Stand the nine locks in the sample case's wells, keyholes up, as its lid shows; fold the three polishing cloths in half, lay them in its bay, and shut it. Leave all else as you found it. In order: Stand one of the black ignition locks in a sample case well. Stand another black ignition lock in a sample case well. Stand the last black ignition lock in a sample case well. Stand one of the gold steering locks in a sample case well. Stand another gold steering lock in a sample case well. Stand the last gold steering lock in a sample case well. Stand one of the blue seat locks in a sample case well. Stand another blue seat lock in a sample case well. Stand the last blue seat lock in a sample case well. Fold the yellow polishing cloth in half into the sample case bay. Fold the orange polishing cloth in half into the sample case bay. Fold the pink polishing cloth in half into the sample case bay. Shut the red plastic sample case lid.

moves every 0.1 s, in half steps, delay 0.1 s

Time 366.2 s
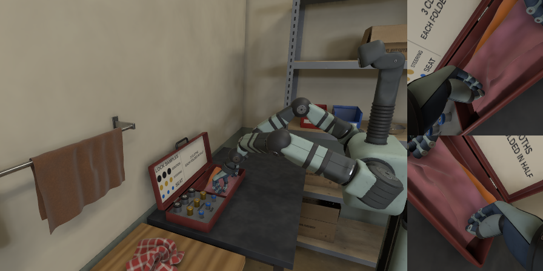C518 R538649538516599494409517537003t513532604i518547605m503547605r490548602e610555516 L520648499516599494591483463003t513468605i517453605m503453606r489453603e563568436

hold
R502494500t500496500i500503500m500504500r500504500 L502496498t500503500i500497500m501497500r500497500
R502488500t500492500i500507500m500507500r500507500 L502494498t500507500i500493500m501492499r500493500
R502480500t500489500i500510500m500510500r500509500 L502488498t500510500i500490500m501488499r501493499
R500472498502500502500t500489500i500511500m500511500r500509500 L502482498t500511500i500489500m500488500r501492499
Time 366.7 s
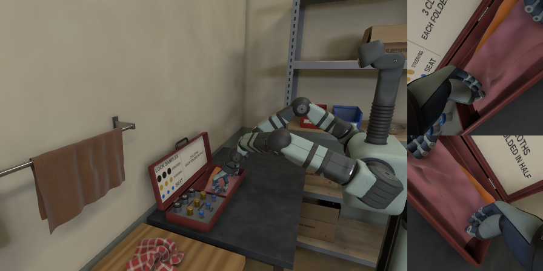C518 R538648539516599494409517537011t513528604i518551605m503552605r490552602e610554516 L520648499516599493591483463010t513472605i517449605m504449605r489449602e563568436

R500462498501502504500r500508500 L500478500502500502500m500493500r500492500
R504456501501502504500r500505500 L500474500t500505500
R512448502501502504500 L500468498502502502500
R520444499503502505500 L500462498501502504500r500498500
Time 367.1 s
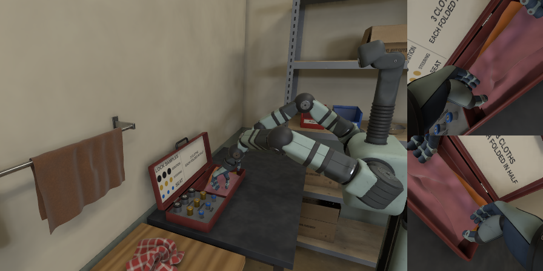C518 R538639539513599494409514538029t513519604i518561605m503561605r490561602e613550515 L520643499514599494591484462029t512481605i517440605m504440605r490440602e564566435

R535452500503502505500 L500458498
R549464500501502504500 L500454498501500504500
R559474502501502504500 L500452498505502509500
R563480501501500504500 L501450496506502513500
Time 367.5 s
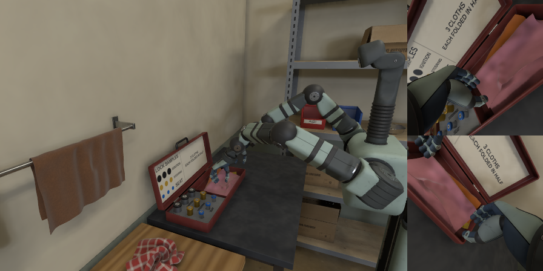C518 R546630539509599496409510540030t513518604i518561605m503561605r490561602e621540513 L519633499511599495591488461029t512482605i517440605m504440605r490439602e565560434

R565484499501500504500 L503452492507502515500
R565484499502502502500 L503452492507502517500
R563484501502502502500 L501452492507502515500
R563484501503500505500 L501452492507502515500
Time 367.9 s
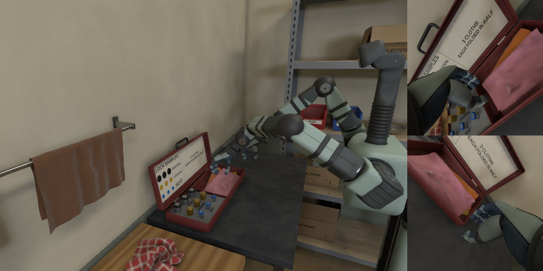C518 R560626539506600497409507541030t513518604i518561605m503561605r490561602e631532511 L519623498499600501591502460029t512482605i517440605m504440605r490439602e567553428

R563484501 L501454492507502515500e504482476
R563484501502502502500 L501454492507500515500e504486478
R561484500502502502500 L501458492506500515500
R561486500502502502500 L503462494506502513500
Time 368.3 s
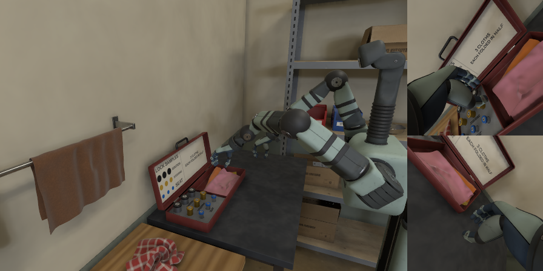C518 R574623539503600499409503541030t513518604i518561605m503561605r490561602e641526510 L518613497487599506590515459029t512482605i517440605m504440605r490439602e569549422

R555488499501502504500 L503466496504502511500
R549488498e531488487 L501472494505500509500
R538492501e504494454 L501478496503500507500
R531494499e468508415 L501482496503500505500
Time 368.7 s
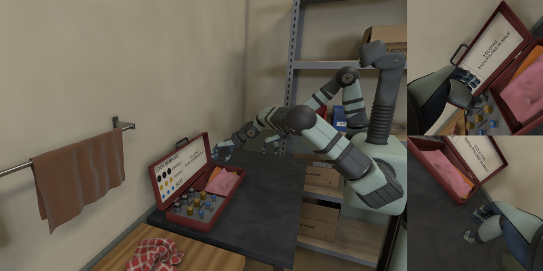C518 R585620539501600499409501542030t513518604i518561605m503561605r490561602e651522507 L518606496479597510588523459029t512482605i517440605m504440605r490439602e570545419

R521494497502500502500e468510427 L501488496501500504500
R513494498e485506469 L501492496
hold
R504498501
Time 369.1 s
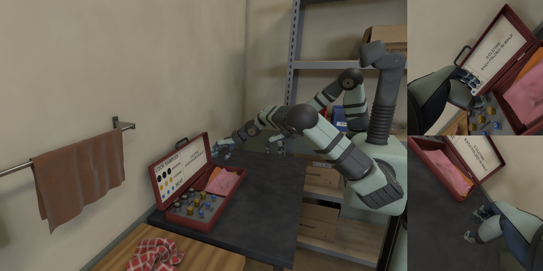C518 R589619539500600501409500542030t513518604i518561605m503561605r490561602e647523494 L518603495477597511588525459029t512482605i517440605m504440605r490439602e571544418

hold
L500498498502500500500
hold
Lt500497500i500502500m500501500r500502500
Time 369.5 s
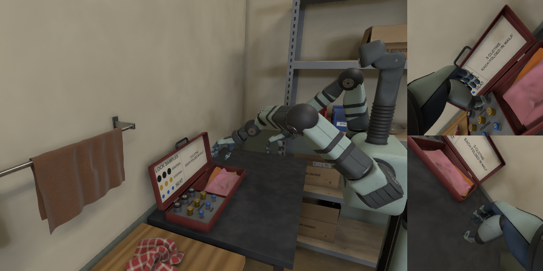C518 R589619539500600500409500542030t513518604i518561605m503561605r490561602e647523494 L518603495477597511588526460029t512482605i517440605m504440605r490439602e571544418

L498494502501500504500m500500501r500503500
L491488505503500507500t501490498i500505499m500502500
L480476511504500511500t500499500i500501500m500502500
L467466515507500515500
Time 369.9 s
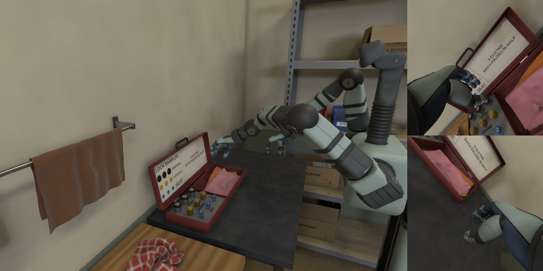C518 R589619539500600500409500542030t513518604i518561605m503561605r490561602e647523494 L516601496473596513587529460022t513476604i517443605m504440605r490441602e571544418

L456456519510500522500
L447450523512500526500
L445446527512500526500
L447446527512500526500
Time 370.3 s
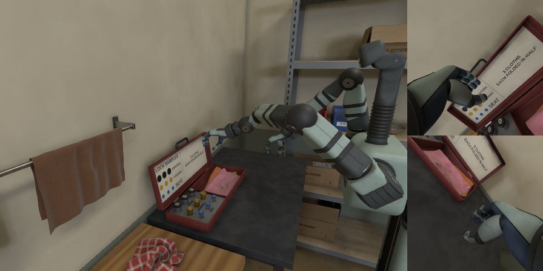C518 R589619539500600500409500542030t513518604i518561605m503561605r490561602e647523494 L505592502458589520580546463024t512479605i517442605m504442605r490442602e572544420

L452458522510500524500
L454472520509500520500
L452484522506500511500
L449494524
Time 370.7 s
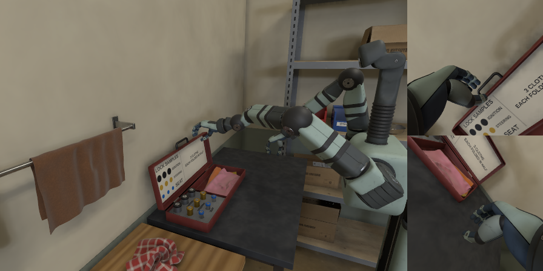C518 R589619539500600500409500542030t513518604i518561605m503561605r490561602e647523494 L493583507445579525572561467024t512479605i517442605m504442605r490442602e571547425

L454500522
L460506519
L467508515
L474510512
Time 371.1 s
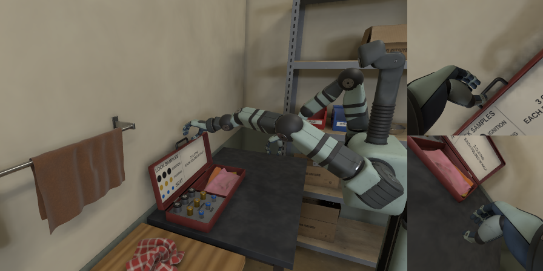C518 R589619539500600500409500542030t513518604i518561605m503561605r490561602e647523494 L482584513445579526572561467024t512479605i517442605m504442605r490442602e569555434

L480510509
L487510506
L492510501
L496506501
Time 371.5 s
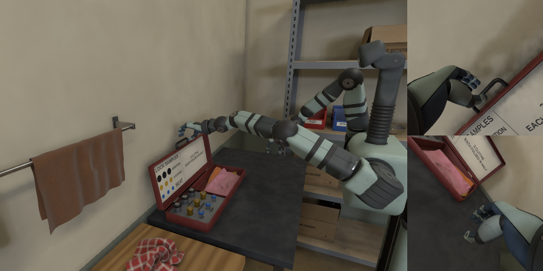C518 R589619539500600500409500542030t513518604i518561605m503561605r490561602e647523493 L478587515445579526572561467024t512479605i517442605m504442605r490442602e568561439

hold
L502500498
hold
hold
hold
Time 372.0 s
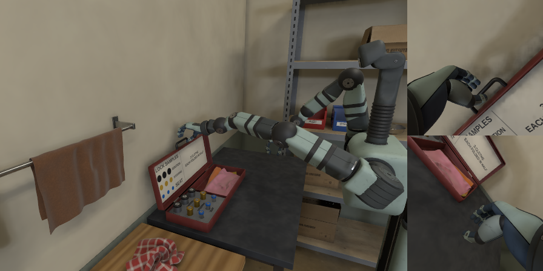C518 R589619539500600500409500542030t513518604i518561605m503561605r490561602e647523494 L477587515444579526572561467024t512479605i517442605m504442605r490442602e568563440

hold
L503498496
hold
hold
L503498496
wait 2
L500502500
L498506502
L493510503
